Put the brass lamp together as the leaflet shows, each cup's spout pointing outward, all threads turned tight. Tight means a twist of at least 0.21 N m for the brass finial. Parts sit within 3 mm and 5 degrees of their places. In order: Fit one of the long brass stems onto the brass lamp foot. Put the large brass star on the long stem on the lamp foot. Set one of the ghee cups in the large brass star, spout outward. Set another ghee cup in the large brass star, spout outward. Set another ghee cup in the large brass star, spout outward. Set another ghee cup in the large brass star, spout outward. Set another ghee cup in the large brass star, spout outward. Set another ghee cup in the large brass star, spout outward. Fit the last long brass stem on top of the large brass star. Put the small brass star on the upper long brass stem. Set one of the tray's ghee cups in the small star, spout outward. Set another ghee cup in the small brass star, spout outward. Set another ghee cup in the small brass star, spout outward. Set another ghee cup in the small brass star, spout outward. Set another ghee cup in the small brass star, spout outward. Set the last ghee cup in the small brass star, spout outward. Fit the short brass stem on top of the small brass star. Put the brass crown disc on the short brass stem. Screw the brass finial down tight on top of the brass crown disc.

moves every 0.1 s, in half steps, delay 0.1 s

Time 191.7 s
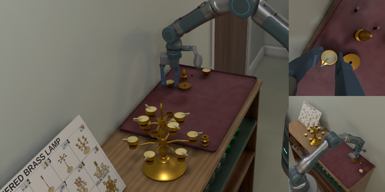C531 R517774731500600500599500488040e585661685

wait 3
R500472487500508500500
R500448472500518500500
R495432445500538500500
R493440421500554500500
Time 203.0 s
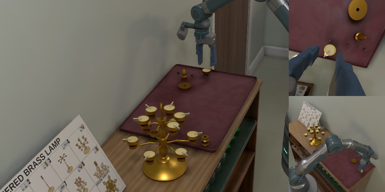C531 R550763758500600500412500547051e605651695

hold
R501498496
R501514496
R502534494500502500500
R502546494
R501544496
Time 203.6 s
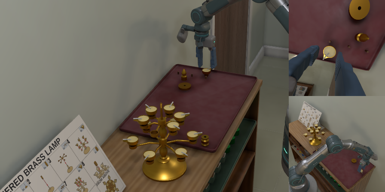C531 R550769757500600500412500548051e603653697

R504534495
R507520494
R508508495
hold
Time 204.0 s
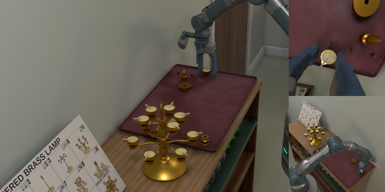C531 R551774757500600500412500548051e602655698

hold
R501496498500500500460
R501496498500500500460
R501498498500500500460
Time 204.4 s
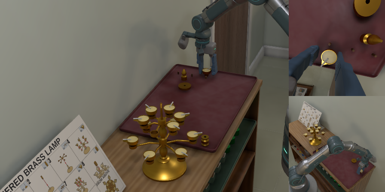C531 R551774757500600500412500548041e602655698

R501498498500500500460
hold
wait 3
R499472487502494501500
R495446473502486501500
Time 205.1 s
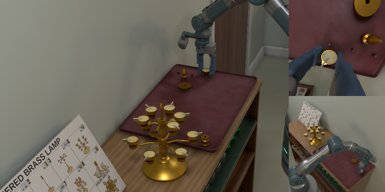C531 R551774757500600500412501548040e603654697

R487430442500470500500
R481434418500454500500
R475442401500446500500
R474448397500444500500
